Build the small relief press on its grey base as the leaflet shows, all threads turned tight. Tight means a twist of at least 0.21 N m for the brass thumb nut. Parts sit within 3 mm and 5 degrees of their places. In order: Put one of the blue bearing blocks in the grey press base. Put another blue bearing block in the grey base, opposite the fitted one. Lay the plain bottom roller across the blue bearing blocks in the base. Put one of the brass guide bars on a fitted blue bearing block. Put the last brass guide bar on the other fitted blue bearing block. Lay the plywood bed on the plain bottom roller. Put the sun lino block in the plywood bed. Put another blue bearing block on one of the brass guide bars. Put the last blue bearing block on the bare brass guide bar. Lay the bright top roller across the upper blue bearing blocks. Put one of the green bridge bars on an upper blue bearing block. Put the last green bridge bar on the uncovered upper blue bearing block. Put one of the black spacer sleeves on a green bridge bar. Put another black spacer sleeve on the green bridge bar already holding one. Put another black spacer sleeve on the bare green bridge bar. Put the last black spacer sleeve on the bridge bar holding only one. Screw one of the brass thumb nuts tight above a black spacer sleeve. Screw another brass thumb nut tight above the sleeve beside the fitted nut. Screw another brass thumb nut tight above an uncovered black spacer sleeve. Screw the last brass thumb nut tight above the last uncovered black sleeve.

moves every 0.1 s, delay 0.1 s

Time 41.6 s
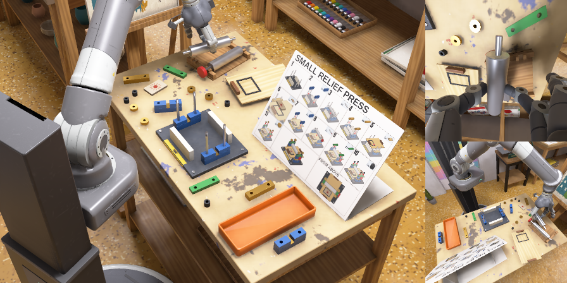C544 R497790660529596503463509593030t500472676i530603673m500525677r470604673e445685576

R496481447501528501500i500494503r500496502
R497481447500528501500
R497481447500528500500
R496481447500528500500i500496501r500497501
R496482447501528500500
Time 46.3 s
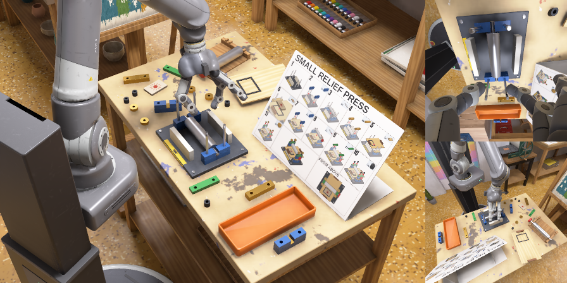C544 R496777570509597477595499532047t500464676i530616664m500534678r470617663e433650532

R521491477502538501500t500474500i500508494m500526500
R521496476503539501500t500479500i500505496r500503497
R521500476503538500500r500501499
R520502476503538499500
R520504477503538498500m500502500
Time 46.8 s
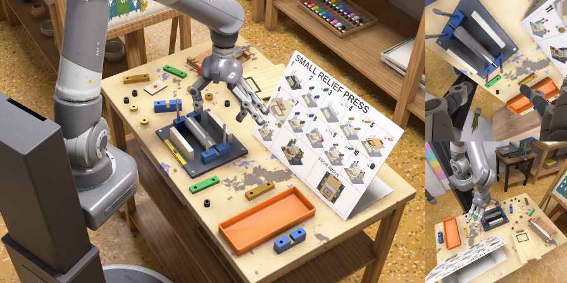C544 R506775559493598481594500466097t500439676i530624657m500559678r470624657e438651532

R520506476503537498500
R520507476503537498500
R519508477502537497500
R518509478501537497500
R518510478501537496500
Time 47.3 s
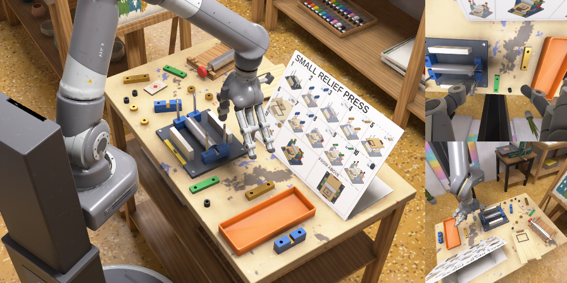C544 R518779545488599495540500408099t500438676i530624657m500560678r470625657e446654535

R518511478501537496500
R517512478501538496500
R516514479500537496500e510510515
R515516481499537496500e510512518
R515519483499537496500
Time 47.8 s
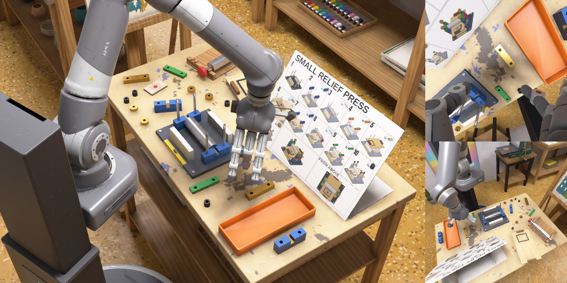C544 R527786534493600502474500403099t500438676i530624657m500560678r470625657e451658540

R514521483498537496500
R512525485498536497500
R509529489498533497500
R506529492498522498500
R503525496499511499500
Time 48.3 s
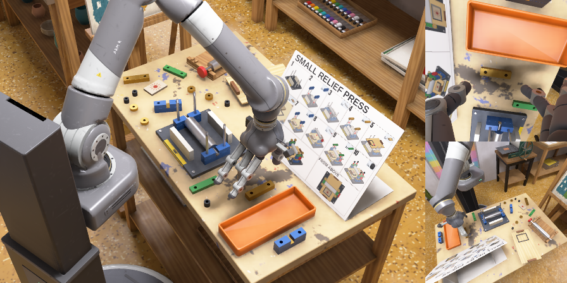C544 R534801526499600501418500443099t500438676i530624657m500560678r470625657e462671553

R501514498499504499500
hold
R499500501500500499500
hold
hold
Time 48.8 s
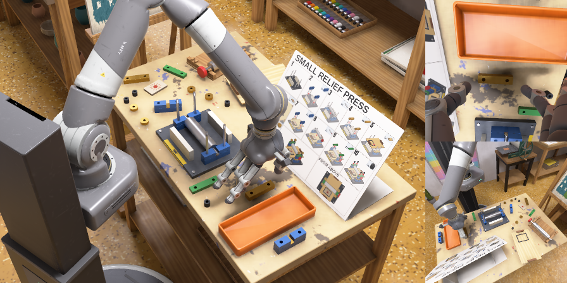C544 R534805525500600500415500447099t500438676i530624657m500560678r470625657e463673555

hold
hold
R500507500
R500515500
R500520500
R500521500
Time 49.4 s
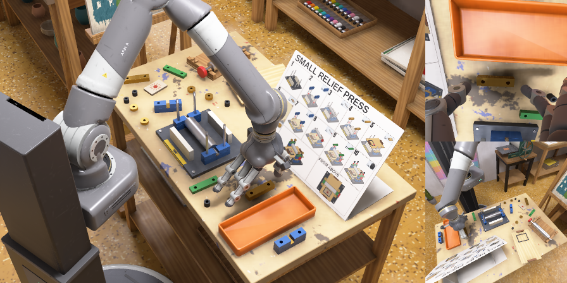C544 R534811526500600500415500447099t500438676i530624657m500560678r470625657e466676556

R500516500
R500510500500499500500t500505500m500496500
R500505499t500512500m500488500
R500503500t500512500m500488500
Rt500503500i500499500m500494500r500499501
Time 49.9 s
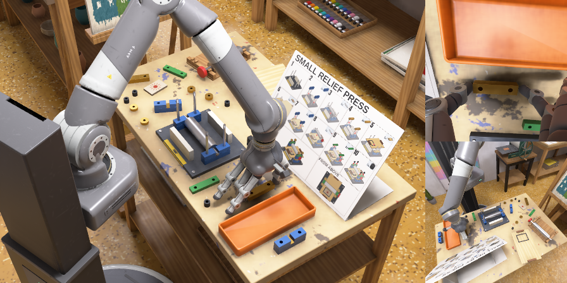C544 R534816525500600500416500446086t500444676i530624657m500554678r470625657e470679557

Rt500508499i500496503m500486499r500493506
Rt500516499i500493506m500474497
Rt500518498i500493506m500472496r500492506
Rt500523497i500494504m500468494r500492506
Ri500495504r500492506
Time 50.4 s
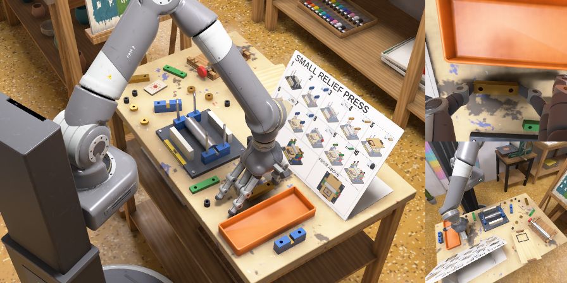C544 R534816525500600500416500446084t500445676i530615666m500552678r470617663e470679557

R500493500i500496503m500468494r500492505
R499480501i500493504r500492505
R495465504i500496503r500492505
R488453511r500492505
R481451519i500497501r500492505
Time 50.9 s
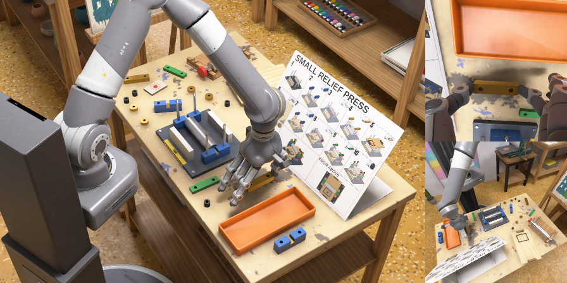C544 R531803528501600500416501446084t500445676i530607671m500552678r470604672e459671555

R474457525500501501500i500500499r500493503
R471465529e455477489
R470472530e458480486
R469476530r500497501e460484488
R468479532e461488491
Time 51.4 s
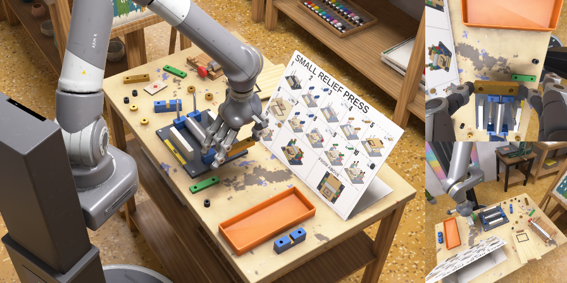C544 R516784544501600500415501447084t500445676i530602674m500552678r470596675e434659549

R468482533e463492492
R471490529e471496495
R479500521e483500500
R488505513e492501503
R495503505e498501502
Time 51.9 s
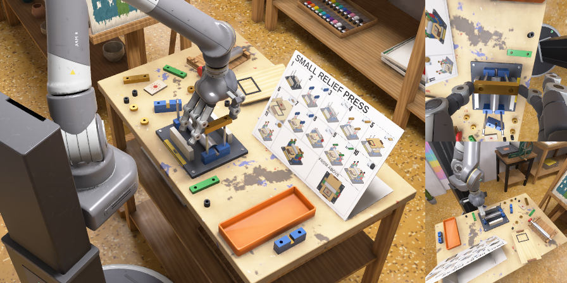C544 R502780557500600500415500447084t500445676i530602674m500552678r470595676e420657548

hold
hold
hold
R501500500
R501501499501501500500
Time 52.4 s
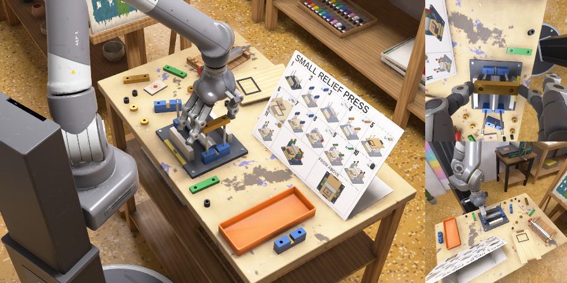C544 R502781557500600500415500447084t500446676i530602674m500552678r470595676e421657548

R501502499
R501503499
R501505500500500499500
R500505500
R499505500
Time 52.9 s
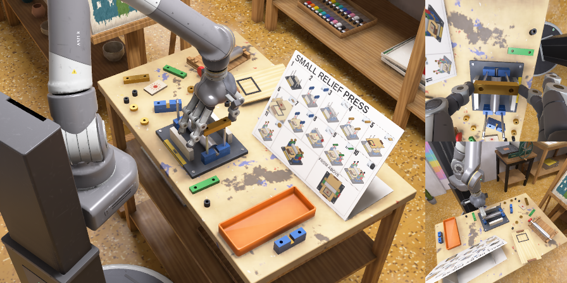C544 R503783557500600501415501447084t500446676i530602674m500552678r470595676e422658549

R500504500
R501504500
R500505500
R500505499
R500503499
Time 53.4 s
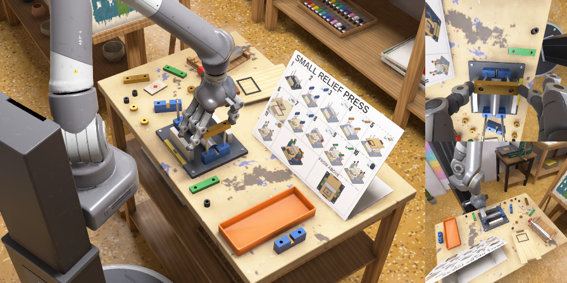C544 R503786557501600501415501447084t500446676i530602674m500552678r470595676e423659551

R500501500
hold
hold
R500507500
R500515500
R500521500
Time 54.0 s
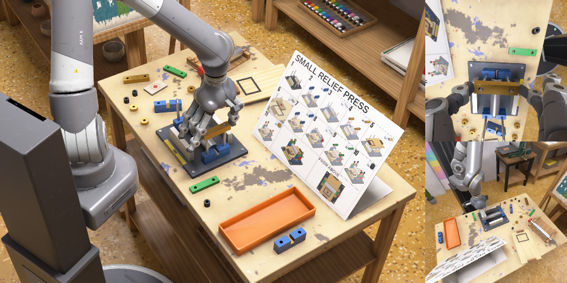C544 R503789557501600501415501447084t500446676i530602674m500552678r470595676e425660553

R500524499
R500524499
R500522500
R500517500
R500510499
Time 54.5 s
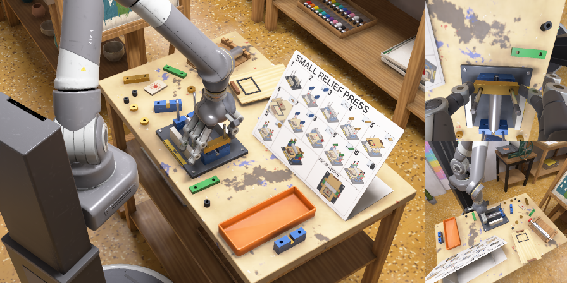C544 R503803557500600501415501447084t500446676i530602674m500552678r470594676e431666560

R500504499
hold
Re502498497
hold
hold
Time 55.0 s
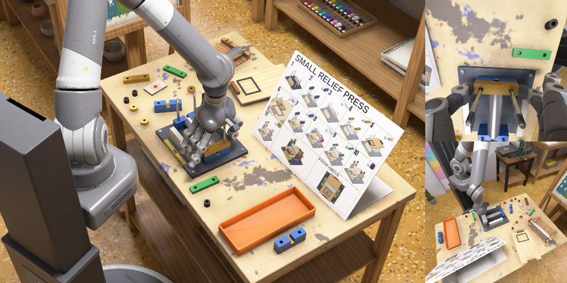C544 R503804557500600501415501447084t500446676i530602674m500552678r470594676e432666560

R500501500t500517499i500505497m500475497
Rt500506500i500502499m500491500
Rt500499500i500501500m500501500
R500498500t500498500i500499500m500502500
R500486500t500497500m500503500
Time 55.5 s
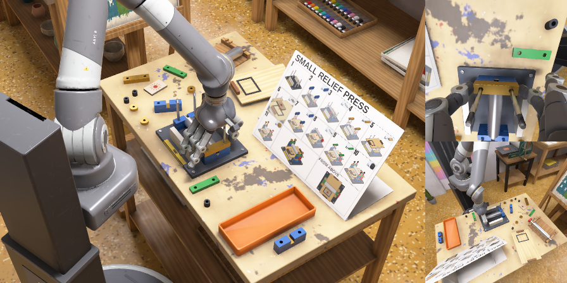C544 R503804557500600501415501447088t500443676i530602674m500554678r470594676e432666560

R499472501t500496500i500498501m500504500
R496458505500499500500t500490500i500510494m500510500r500514493
R491450512500497500500t500495500i500516489m500505500r500517491
R482455525500489500500i500517488r500521488
R474466536499480501500i500513490r500518488
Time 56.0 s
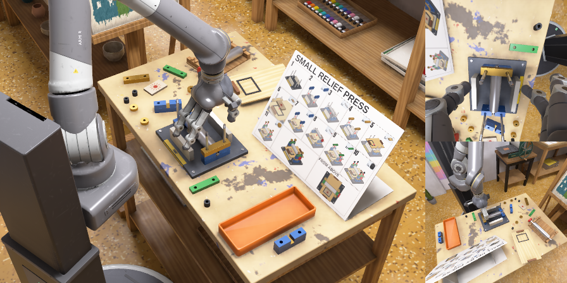C544 R498782563501600502420502441101t500437676i530614666m500561678r470610668e418656547

R471479542499471501500i500510492r500513490
R470489543499465500500r500508493
R469494543499462500500i500504497
R468498544500462501500
R469502544500462501500
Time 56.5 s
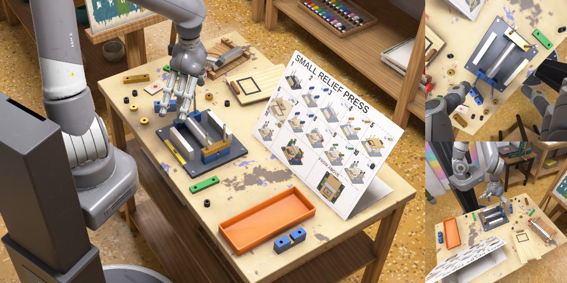C544 R481776587500600500473500404101t500437676i530624658m500561678r470624657e413653540

R470504543500463500500
R469505542501463500500
R469506542501463501500
R470507543501463501500i500502498
R470507543501463500500
